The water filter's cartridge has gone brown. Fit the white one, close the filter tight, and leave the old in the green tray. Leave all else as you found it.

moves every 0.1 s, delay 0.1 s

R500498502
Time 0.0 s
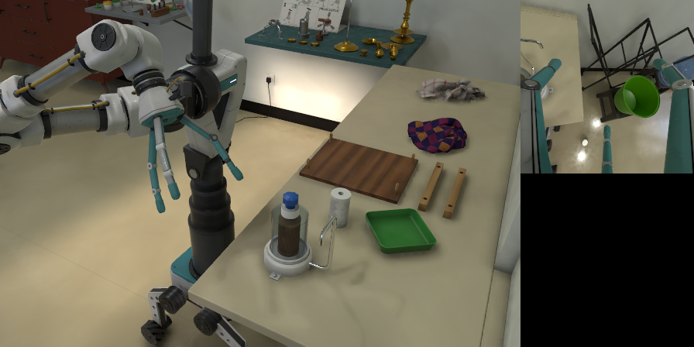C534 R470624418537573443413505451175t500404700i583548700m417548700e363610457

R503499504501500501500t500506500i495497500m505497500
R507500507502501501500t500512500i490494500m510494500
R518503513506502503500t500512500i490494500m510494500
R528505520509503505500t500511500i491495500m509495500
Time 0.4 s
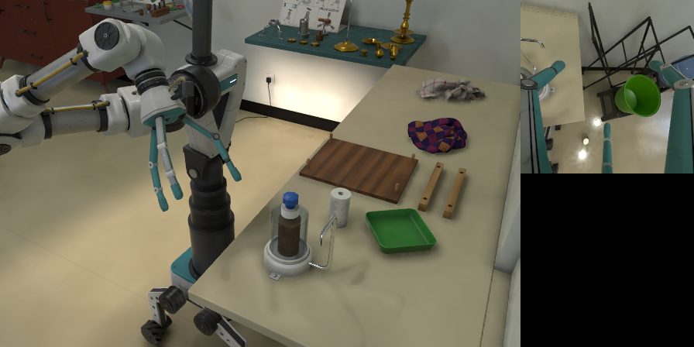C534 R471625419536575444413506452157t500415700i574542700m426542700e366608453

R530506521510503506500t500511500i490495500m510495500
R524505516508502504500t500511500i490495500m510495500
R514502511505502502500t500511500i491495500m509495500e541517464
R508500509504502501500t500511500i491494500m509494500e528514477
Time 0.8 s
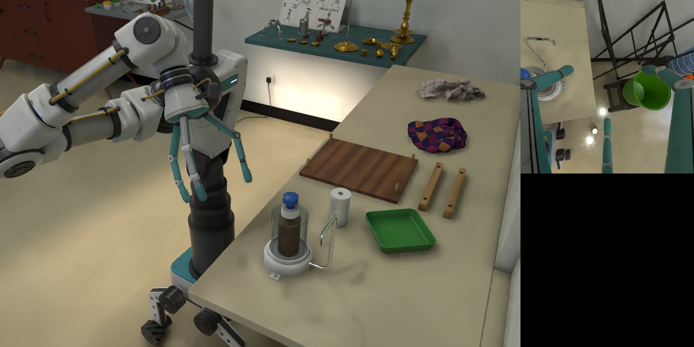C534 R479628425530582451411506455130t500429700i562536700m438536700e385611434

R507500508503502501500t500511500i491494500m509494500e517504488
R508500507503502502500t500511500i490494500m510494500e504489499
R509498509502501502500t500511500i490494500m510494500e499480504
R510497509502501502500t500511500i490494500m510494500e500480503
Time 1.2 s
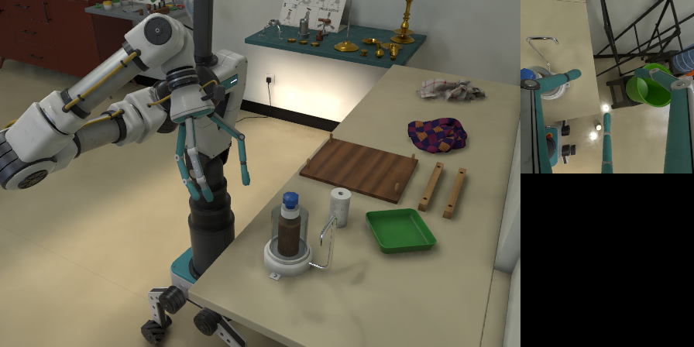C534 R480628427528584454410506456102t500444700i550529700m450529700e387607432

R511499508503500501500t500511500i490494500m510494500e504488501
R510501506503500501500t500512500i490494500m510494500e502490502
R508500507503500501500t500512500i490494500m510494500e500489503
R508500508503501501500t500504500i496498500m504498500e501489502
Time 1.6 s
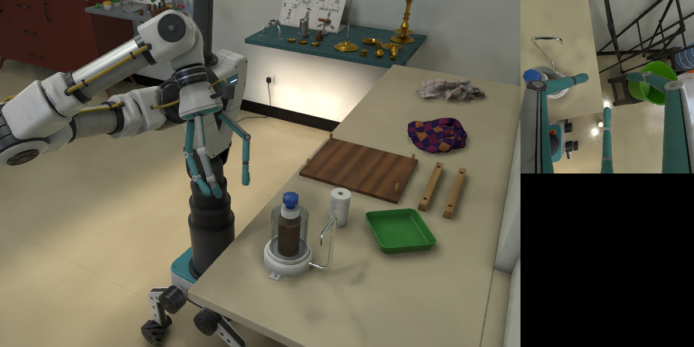C534 R484629429526586456410505457072t500459700i537521700m463521700e387599435

R508500507503501501500t500513498i484491497m516491497e502490502
R511501509504501501500t500503500i497499500m503499500e503484504
R521504516508502503500t500507499i492495499m508495499
R534508525512504506500t500497501i503502501m497502501
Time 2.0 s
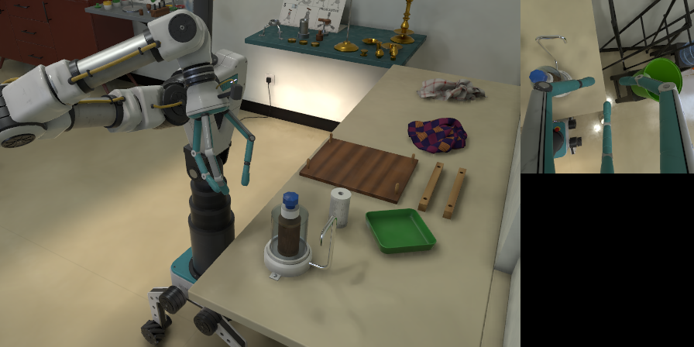C534 R487630432524589460409506459055t500466699i529517699m471517699e388589438

R545511532516505508500
R551513536518506509500
R552514536519506508500
R551514536519506508500
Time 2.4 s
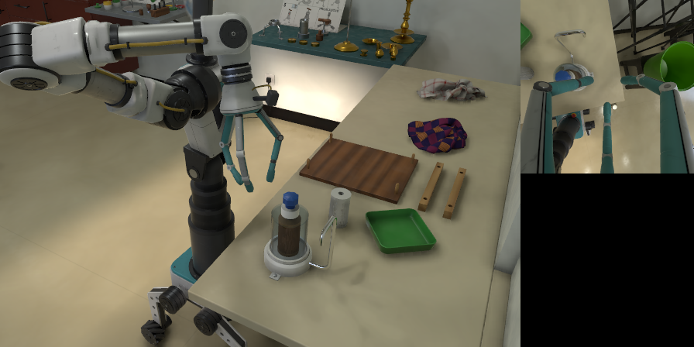C534 R502635444511597476406502466057t500465700i530517699m470517699e407563443

R548513533519505507500
R543512530517505506500
R533509524513504505500e544498490
R523506517509505503500e530506488
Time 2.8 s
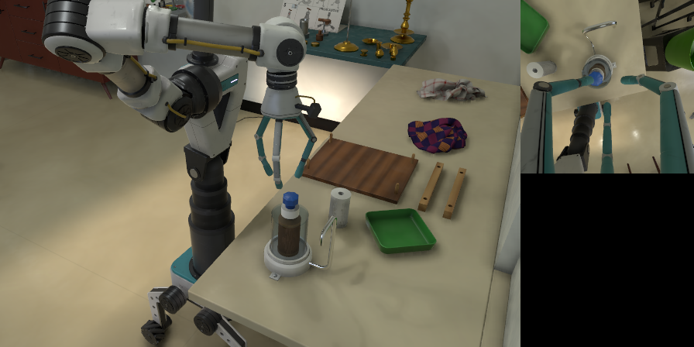C534 R516640455501600495404500472057t500465700i530517699m470517699e428555443

R512503510505520501500e515507491
R505501505503539499500e504507493
R500499503501555499500e499502498
R499499502500562499500e498503497
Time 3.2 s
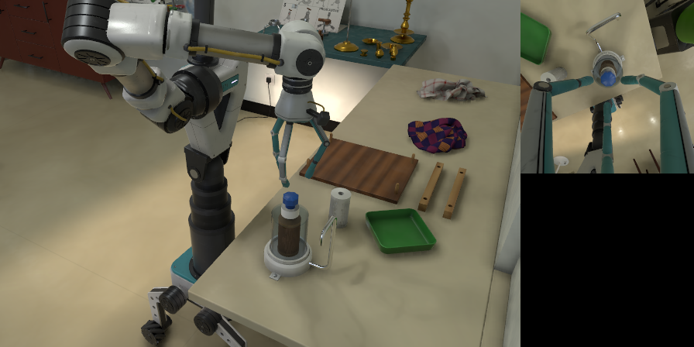C534 R519641458500600500400500508057t500465700i530517699m470517699e432556441

R499499502500564500500e499502498
R500499502500564500500e499503497
R500499501500564500500e500504496
R500499501500564500500e499504497
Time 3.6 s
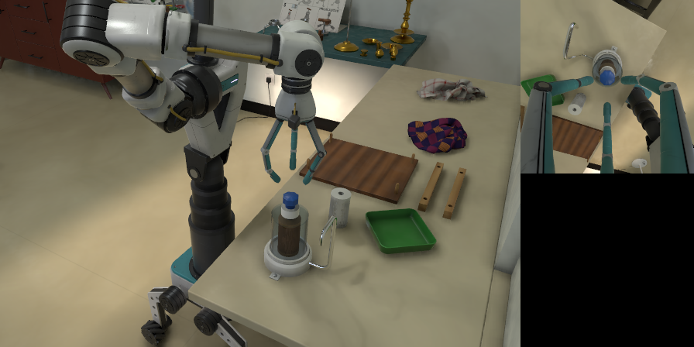C534 R519641458500600500425500566057t500465700i530517699m470517699e432556441

R500499501500564500500e499502499
R500499502500564500500e499503498
R500498502500564500500e499500500
R499499502500565500500e498502498
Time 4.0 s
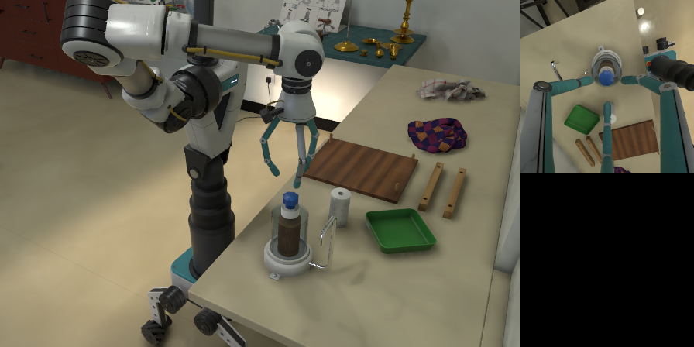C534 R519641458500600500499500600057t500465700i530517699m470517699e432556441

R500499502500565500500e499502498
R500499502500562500500e500502498
R500499501500545500500
R500499501500525500500
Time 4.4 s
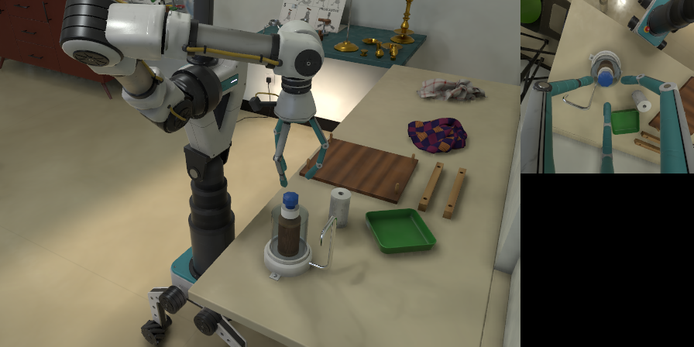C534 R519641458500600500564500577057t500465700i530517699m470517699e432556441

hold
hold
hold
hold
hold
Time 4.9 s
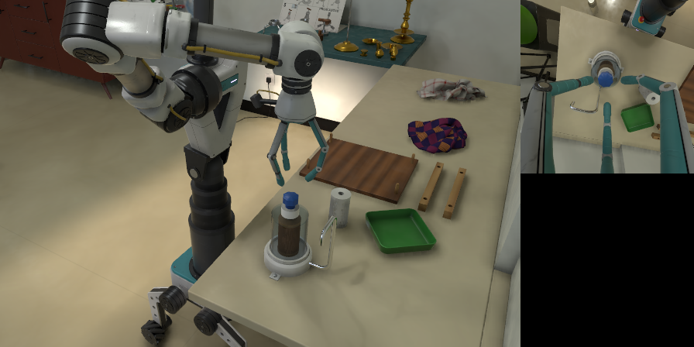C534 R519641458500600500570500572057t500465700i530517699m470517699e432555441

R499498503
R499497503
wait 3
R500502502500502500500t500502500i499499500m501499500
R500507501500504500500t500505500i496498500m504498500
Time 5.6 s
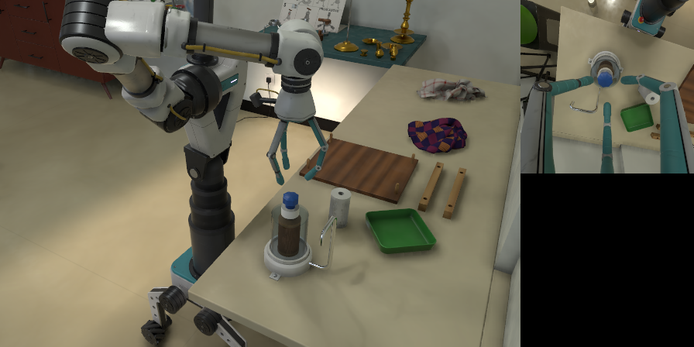C534 R519640458500600500570500572057t500465700i530517699m470517699e432555442

R499516500500508500500t500505500e502506495
R499523498500512500500t500504500i496498500m504498500e503507494
R499526497500512500500t500509498i490494498m510494498e503507493
R499526498500510500500t500501500i499499500m501499500e504506494
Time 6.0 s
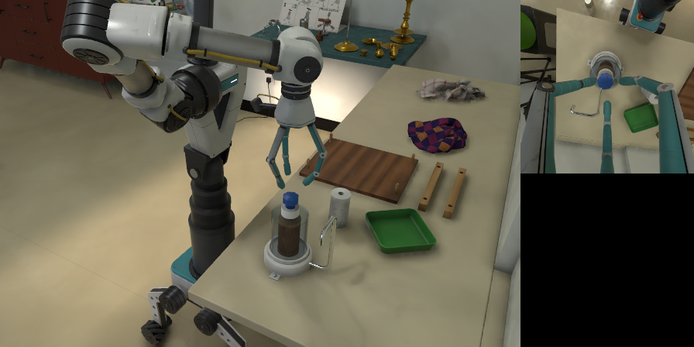C534 R519646457500600500577500564047t500471700i526515699m474515699e433556441

R499522500500507500500e504506494
R499519501e504506494
R500513501e502505495
R500508502e501504496
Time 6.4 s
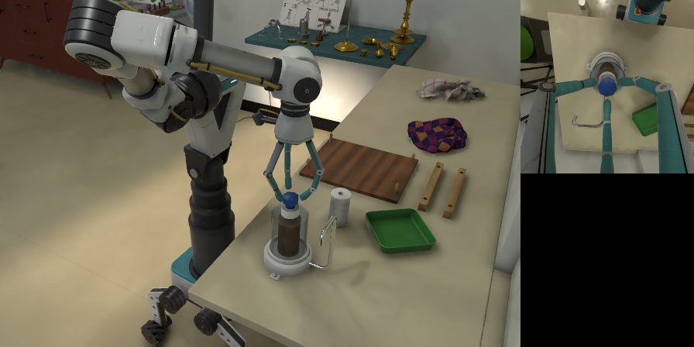C534 R519654457500600500581500558045t500471700i525514699m475514699e435557439

R500504501e500504497
Re499503498
hold
hold
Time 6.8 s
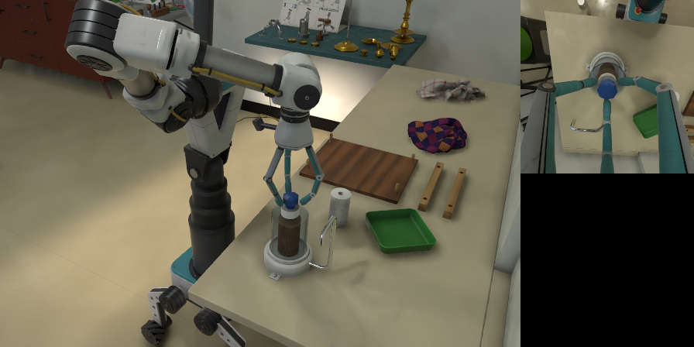C534 R519656456500600500581500558045t500471700i525514699m475514699e435557439

hold
Rt500505500i496498500m504498500
hold
Rt500505500
Rt500505500i496498500m504498500
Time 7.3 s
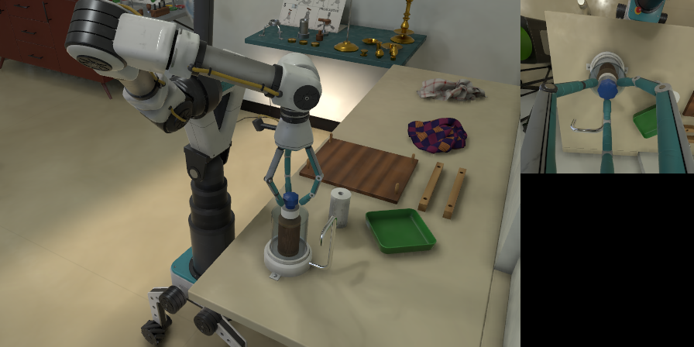C534 R519656456500600500581500558037t500476700i522513699m478513699e435557439

Rt500505500
Rt500501499i496498500m504498500
R500499502t500505498i495497498m505497498
Rt500514495i484490494m515491494
Rt500522493i475485490m525485490
Rt500523492i473484489m527484489
R500498502499498500500
R500498502499495500500
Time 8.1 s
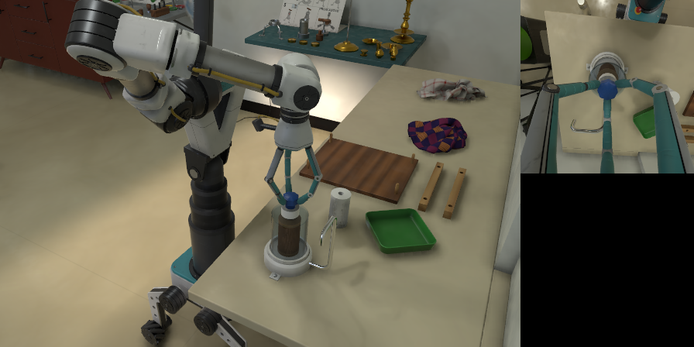C534 R519656456500600500581500558030t500480699i518511699m481511699e435557439

R500498502500488500500
R500498502500479500500
R500498501500465500500e497516486
R500498502500450500500
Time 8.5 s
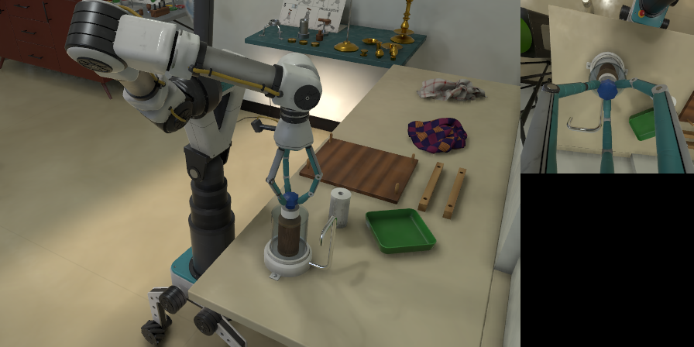C534 R519656456500600500571500570030t500480699i518511699m481511699e435559437

R500498502500438500500
R500498502500432500500e498524482
R500498502500430500500
R500498502500430500500
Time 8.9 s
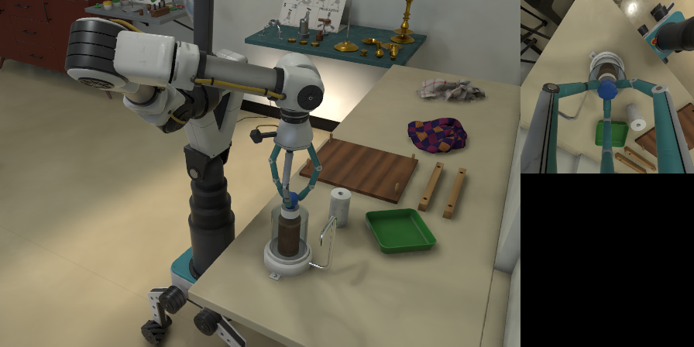C534 R519656456500600500509500600030t500480699i518511699m481511699e435566432

R500498502500430500500i476484490e499522485
R499498502499430500500
R499498502500430500500
R499498502500430500500e499519488
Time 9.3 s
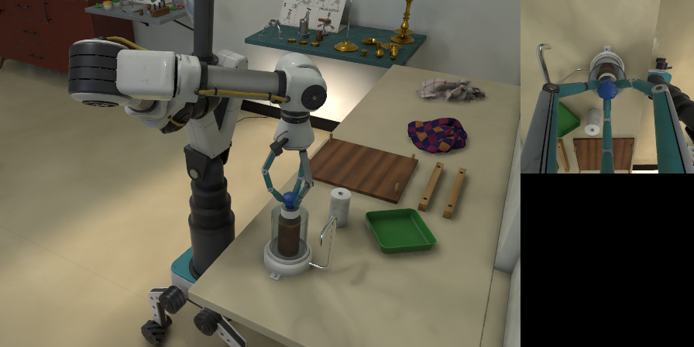C534 R519656456500600500442500581030t500480699i518511699m481511699e436571429

R499498502500430500500
R499498502500430500500
R499498502500430500500e499518490
R499498502500430500500
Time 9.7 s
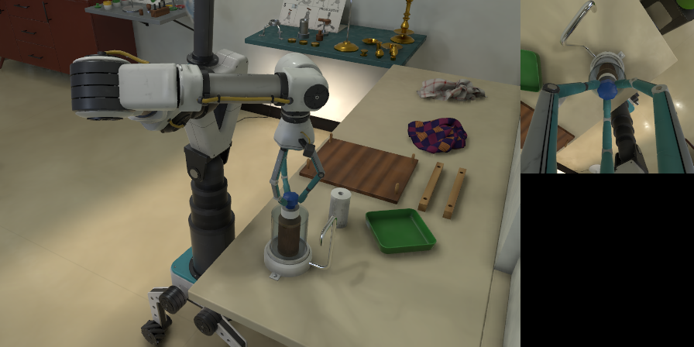C534 R519656457500600500400500503030t500479699i518511699m481511699e437577425

R499498501500430500500
R499498501500430500500e499514493
R499498501500430500500
R499498501500429500500e500515493
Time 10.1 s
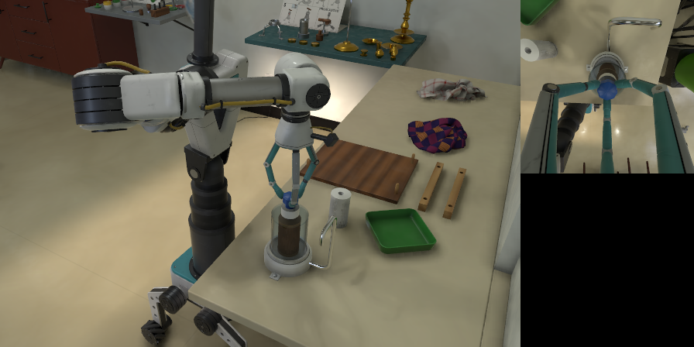C534 R519656457500600500429500430030t500479699i518511699m481511699e437581423

R499498501500429500500
R499498501500430500500
R499498501500430500500t500521493i476483489m527485489e499514494
R499498501500430500500
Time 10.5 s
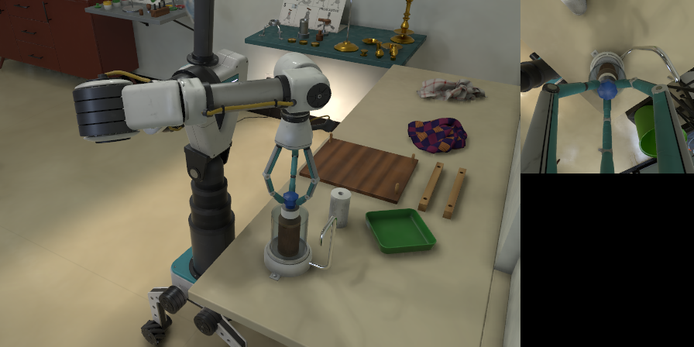C534 R519656457500600500503500400030t500479699i518511699m481511699e438584421

R499498500500430500500
R500498501500430500500e500512495
R500498501500442500500
R500498501500463500500i474485489m525484489
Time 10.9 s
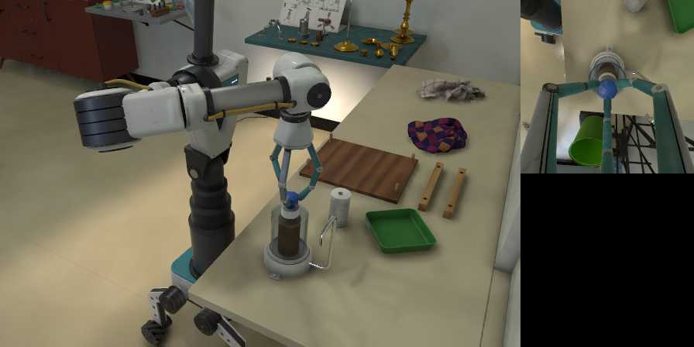C534 R519656457500600500574500433030t500479699i519510699m482511699e438588420

hold
hold
hold
hold
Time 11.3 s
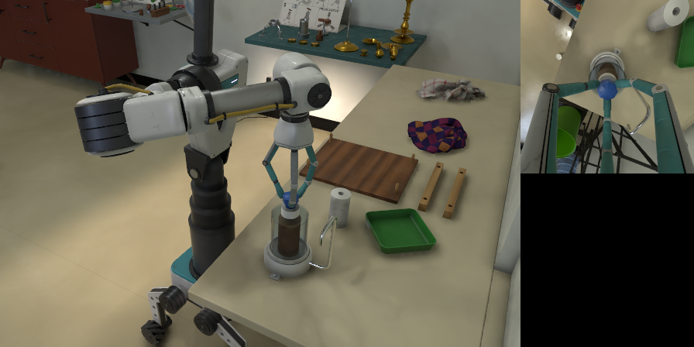C534 R519656457500600500587500451030t500479699i519510699m482511699e438588420

R500498501500501500500t500516495i481488492m520488492
R500498501500502500500t500505499i493496498m507496498
R500498501500506500500t500499500i501500500m499500500
R500498501500513500500t500499500i501501500m499501500
R500499502500531500500t500499500i501501500m498501500e497500500
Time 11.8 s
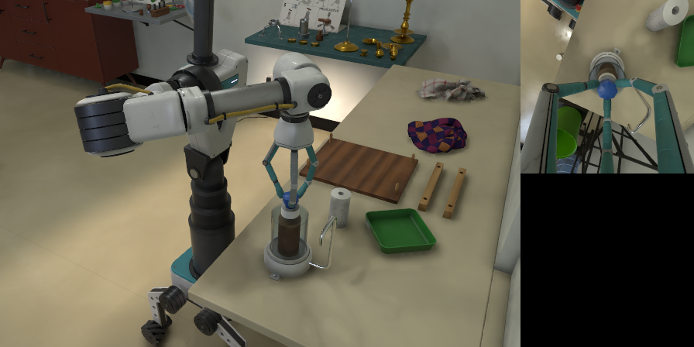C534 R519656456500600500585500448033t500477699i521511699m481512699e438588420

R499499502500548500500t500499500i501502500m498501500
R499499502500560500500t500497500i502502500m497501500
R500499502500565500500e496494503
R500498502500566500500
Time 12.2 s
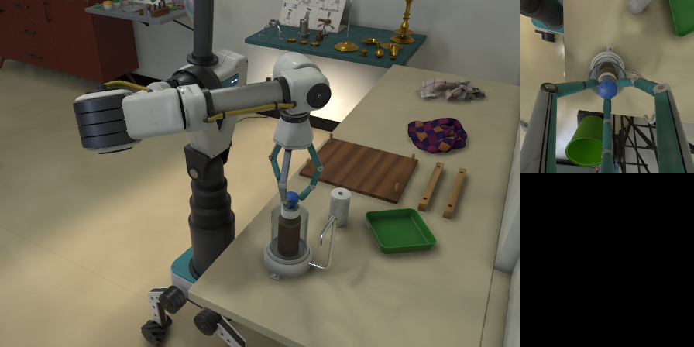C534 R519656456500600500547500412038t500475699i522513699m478513699e438586421

R500499502500567500500t500499500i501501500m499501500
R500499501500567500500t500499500m499501500e496494503
R499499502500567500500
R500499502500567500500t500499500
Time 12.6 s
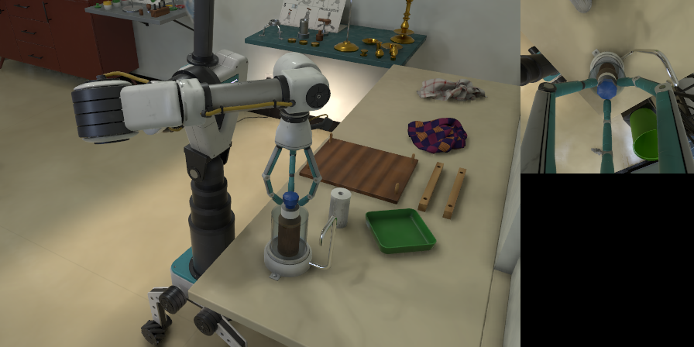C534 R519655457500600500471500404042t500473699i524514699m477514699e437583422

R499499502500567500500e498492505
R500498502499567500500i501500500
R500499501500566500500e497493504
R500499501500566500500m499500500
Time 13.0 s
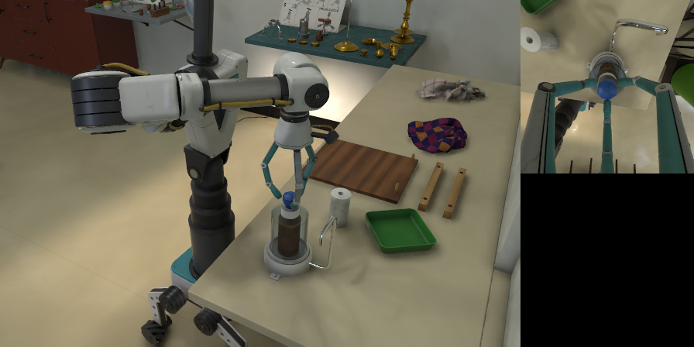C534 R519656457500600500412500452043t500472699i524514699m476514699e436579424

R500499501500567500500e496492505
R499498502500567500500
R500498502500567500500
R500499502500567500500e497489507
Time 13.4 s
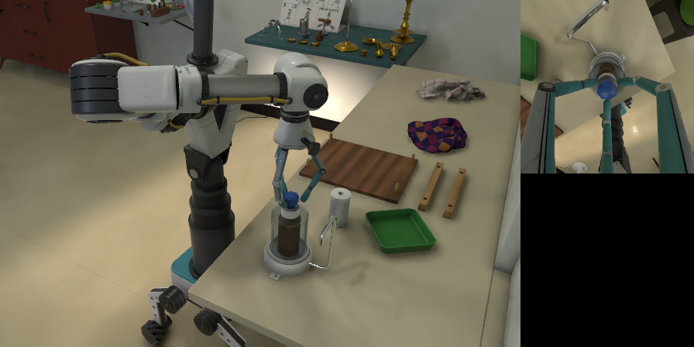C534 R519656456500600500404500527043t500472699i525514699m476514699e435575426

R500499502500567500500
R500499501500567500500
R499499501500566500500e498487509
R499498502500566500500
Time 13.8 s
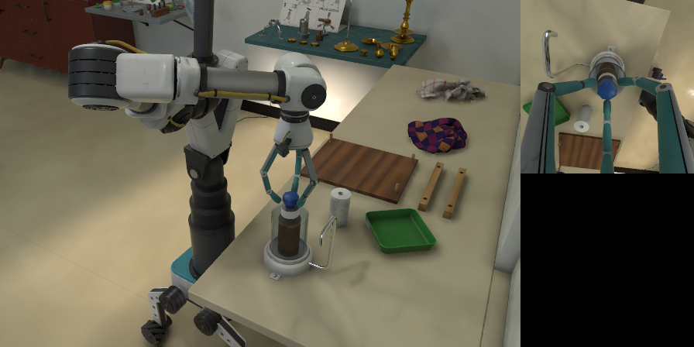C534 R519656457500600500451500587043t500472699i525514699m476514699e435569430

R500499502500566501500e499486509
R500499501500567500500
R500499501500567500500
R500498501499567500500e499483514
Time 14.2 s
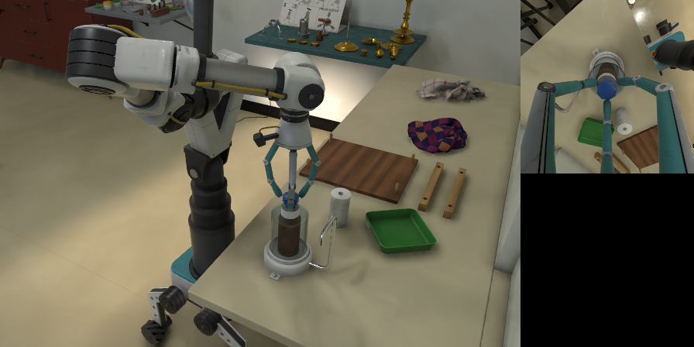C534 R519656457500600500525500597043t500472699i525514699m476514699e435563434

R500498502500563500500
R500499502500545500500
R500499501500525500500
hold
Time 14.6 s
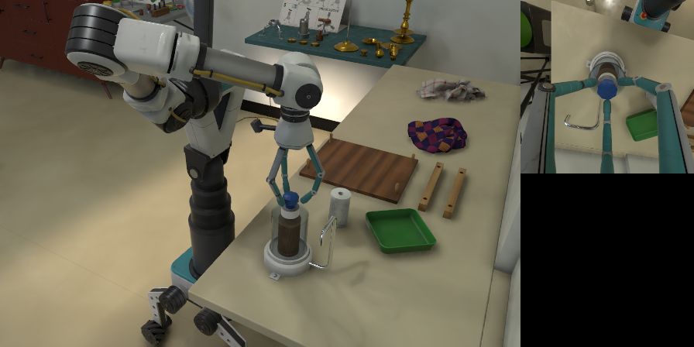C534 R519656457500600500579500561043t500472699i525514699m476514699e435558439

hold
hold
hold
Rt500504500i496498500m503498500
hold
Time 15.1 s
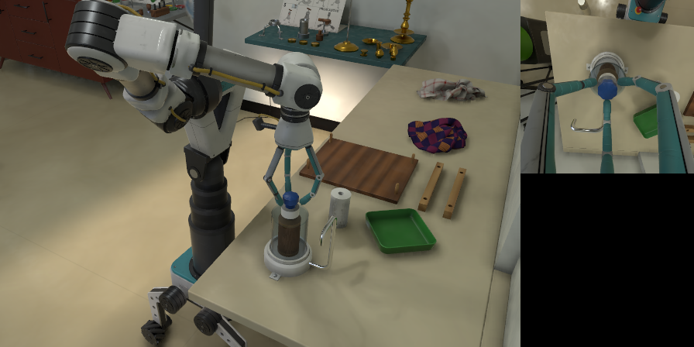C534 R519656457500600500582500558043t500472699i525514699m476514699e435558439

Rt500504500m503498500
Rt500504500i496498500m503498500
Rt500504500m503498500
Rt500504500i500501500m503498500
Rt500503499i496498499m504498499
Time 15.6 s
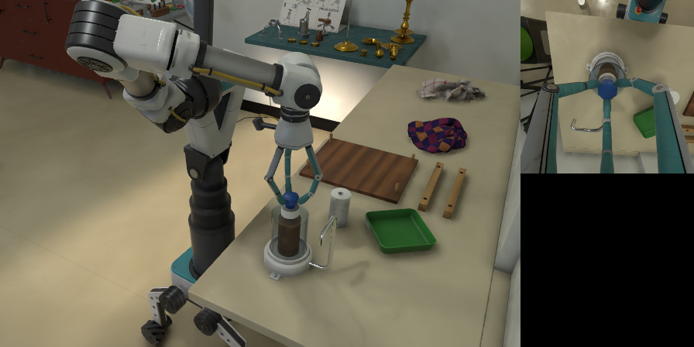C534 R519656457500600500581500558031t500479699i519511699m480511699e435558439

Rt500509497i487493496m512493496
Rt500511496i484491495m514492495
hold
R500499502500495500500i486492495
R500499502500487500500
R500499502500472500500
R500498501500454500500
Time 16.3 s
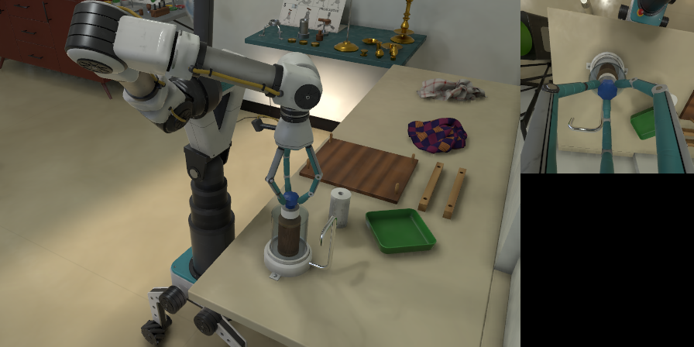C534 R519656457500600500573500568031t500479699i518511699m480511699e435559438

R500498501500439500500e498523481
R500498501500432500500i488491496m515494496
R500498502500429500500
R500499502500429500500e499523484
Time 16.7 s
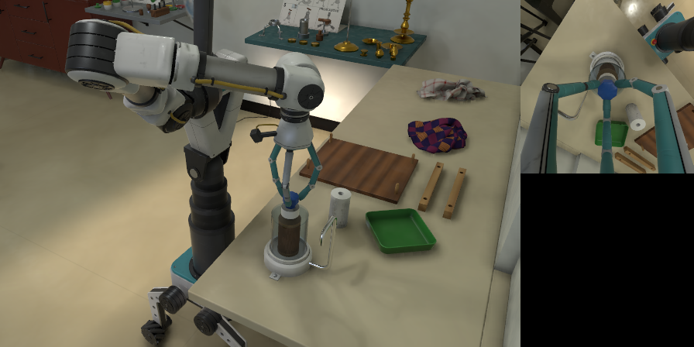C534 R519656456500600500508500600031t500479698i519511699m480511699e435565432

R500499502500428500500
R499498502500428500500e499523485
R499498502500428500500
R499499502500428500500
